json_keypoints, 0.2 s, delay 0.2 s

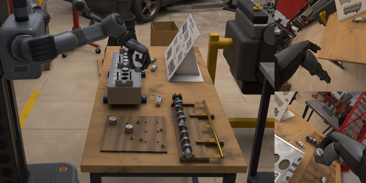R 566 -220 230, 0 0 -100, 99 -11 0, 27, tips 17 23 123, 25 68 125, 6 66 124, -13 42 57. L 379 538 144, -1 0 -100, -83 -56 0, 96, tips 17 13 122, 29 -106 123, 6 -107 125, -18 -107 121. Base. Camera 416 -1727 865, 9 89 -45, 100 -9 0
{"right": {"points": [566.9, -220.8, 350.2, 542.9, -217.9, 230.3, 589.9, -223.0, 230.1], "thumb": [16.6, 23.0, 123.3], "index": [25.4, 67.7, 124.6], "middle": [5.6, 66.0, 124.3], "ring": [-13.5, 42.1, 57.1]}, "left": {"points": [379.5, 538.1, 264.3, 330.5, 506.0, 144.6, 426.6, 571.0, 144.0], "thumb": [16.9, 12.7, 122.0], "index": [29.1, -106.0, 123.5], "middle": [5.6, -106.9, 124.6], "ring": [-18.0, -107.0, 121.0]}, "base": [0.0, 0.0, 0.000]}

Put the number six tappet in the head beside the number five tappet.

{"right": {"points": [538.6, -105.2, 351.2, 520.6, -103.0, 231.5, 553.0, -106.3, 231.0], "thumb": [18.4, 38.7, 119.4], "index": [24.4, 58.9, 122.2], "middle": [5.6, 59.4, 121.7], "ring": [-13.2, 41.4, 57.7]}, "left": {"points": [379.5, 538.5, 264.3, 330.5, 506.3, 144.5, 426.7, 571.3, 144.0]}, "base": [-0.1, 0.0, 0.000]}
